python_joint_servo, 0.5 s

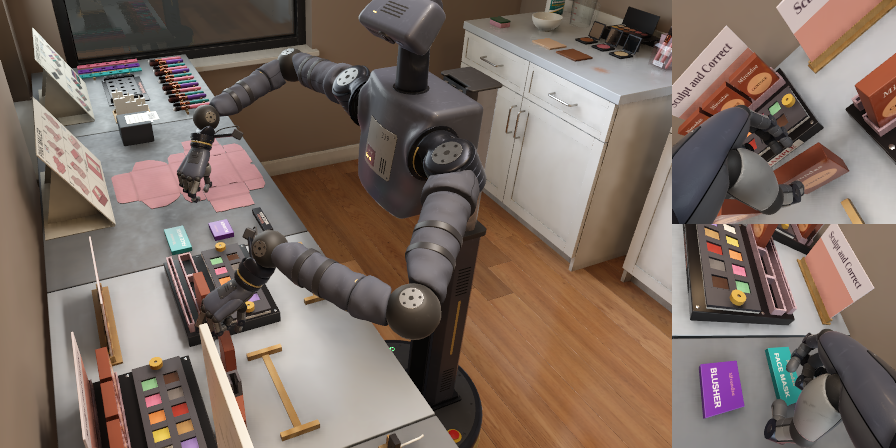R joints 56 82 -73 101 108 -45 -44, 470 -381 111, 0 0 -100, 65 76 0, 21, tips 17 22 107, 17 72 108, 6 44 74, -10 40 66, -21 39 60. L joints 62 46 -74 110 38 -72 61, 556 166 119, 0 1 -100, -100 7 0, 41, tips 15 -19 124, 23 -75 126, 6 -75 125, -10 -40 66, -21 -39 60. Torso joints 721. Base. Camera 728 1103 1019, -34 -75 -56, -91 41 1
right.servo_j([0.983, 1.436, -1.278, 1.766, 1.879, -0.778, -0.766])
right.gripper.move(0.021)
right.move_thumb(0.017, 0.022, 0.107)
right.move_index(0.017, 0.072, 0.108)
right.move_middle(0.006, 0.044, 0.074)
right.move_ring(-0.010, 0.040, 0.066)
right.move_little(-0.021, 0.039, 0.060)
left.servo_j([1.075, 0.808, -1.293, 1.925, 0.664, -1.265, 1.070])
left.gripper.move(0.041)
left.move_thumb(0.015, -0.019, 0.124)
left.move_index(0.023, -0.075, 0.126)
left.move_middle(0.006, -0.075, 0.125)
left.move_ring(-0.010, -0.040, 0.066)
left.move_little(-0.021, -0.039, 0.060)
torso.move(0.721)
base.move(0.000, 0.000, 0.000)

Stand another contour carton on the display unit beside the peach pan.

right.servo_j([0.984, 1.436, -1.277, 1.767, 1.879, -0.779, -0.765])
right.move_thumb(0.016, 0.022, 0.107)
left.servo_j([1.043, 0.800, -1.336, 1.889, 0.613, -1.204, 1.094])
left.move_index(0.024, -0.075, 0.126)
left.move_middle(0.006, -0.075, 0.126)
left.move_ring(-0.010, -0.040, 0.065)
